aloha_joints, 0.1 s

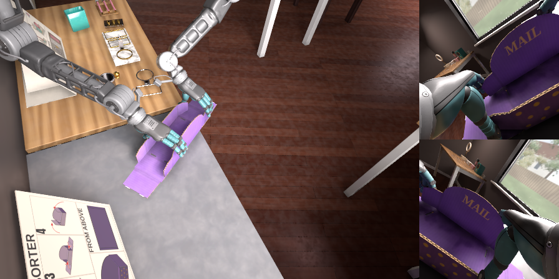R joints -4 13 -37 89 2 -30 7, 428 -15 825, 17 11 -98, 83 53 20, 96, tips 15 -36 106, 21 129 107, 4 130 108, -13 131 105. L joints 16 36 -88 98 -24 -85 123, 314 177 792, 15 8 -99, -84 -51 -17, 96, tips 14 28 112, 21 -110 120, 3 -97 126, -13 -104 122. Torso joints 544. Base. Camera 924 -209 1607, -46 36 -81, 53 84 7
[0.283, 0.631, -1.527, 1.704, -0.418, -1.481, 2.147, 1.00, 0.014, 0.028, 0.112, 0.021, -0.110, 0.120, 0.003, -0.097, 0.126, -0.013, -0.104, 0.122, -0.067, 0.223, -0.645, 1.555, 0.042, -0.528, 0.129, 1.00, 0.015, -0.036, 0.106, 0.021, 0.129, 0.107, 0.004, 0.130, 0.108, -0.013, 0.131, 0.105, 0.544, 0.000, 0.000, 0.000]

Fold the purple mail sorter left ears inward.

[0.286, 0.632, -1.521, 1.714, -0.403, -1.479, 2.135, 1.00, 0.015, 0.030, 0.111, 0.021, -0.110, 0.120, 0.004, -0.096, 0.126, -0.013, -0.103, 0.122, -0.073, 0.223, -0.644, 1.546, 0.036, -0.509, 0.129, 1.00, 0.016, -0.035, 0.108, 0.021, 0.129, 0.108, 0.004, 0.130, 0.108, -0.013, 0.131, 0.104, 0.544, 0.000, 0.000, 0.000]
